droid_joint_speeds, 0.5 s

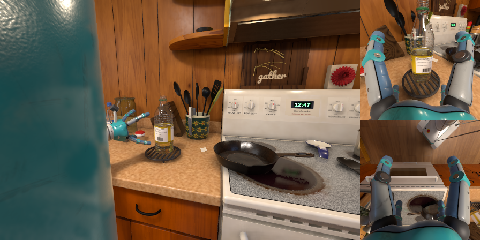R joints 98 20 -67 82 98 -97 -8, 418 29 1193, 0 0 -100, 0 100 0, 126, tips 0 -73 123, 72 0 123, 0 72 123, -72 0 123. L joints -13 14 66 102 -87 51 -111, 283 692 1075, 97 25 0, 17 -69 71, 126, tips 0 83 117, 83 0 117, 0 -84 117, -84 0 117. Torso joints 579. Camera 122 81 1228, 49 85 -20, 87 -50 0

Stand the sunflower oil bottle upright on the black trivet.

done
